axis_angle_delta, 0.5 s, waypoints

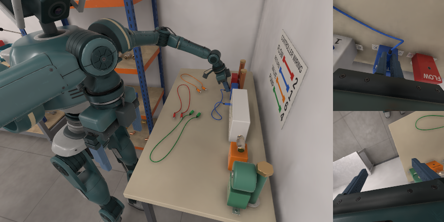R 376 -180 352, 0 0 -100, 0 100 0, 110. L 492 584 59, 42 7 -90, -17 99 -1, 11. Base. Camera 606 -384 663, -37 69 -62, 90 42 -8

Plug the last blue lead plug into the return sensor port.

right position: 0.0 0.0 0.0
left position: 0.0 0.0 0.1; rotation: 0.34 -0.89 0.30 0.2; gripper: 2.7
base: 0.0 0.0 0.0
